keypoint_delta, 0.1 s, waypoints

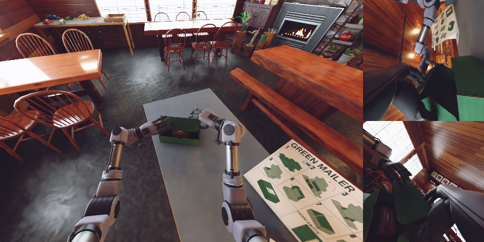R 86 536 445, -39 78 48, -67 -60 43, 75, tips 15 2 125, 25 92 125, 5 92 125, -15 92 122, -37 91 108. L -97 557 444, 64 20 74, -70 55 45, 77, tips 16 -1 124, 25 -93 125, 5 -92 126, -15 -92 122, -37 -90 109. Base. Head 1 50. Camera 1510, 0 77 64, 100 0 0

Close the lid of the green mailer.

R496495504518503489506525479t501503500i500500500m500500500r500500500l500500501 L506500490478488510489524513t500498500i500505501r500500500l500499500 B500500500 E503501
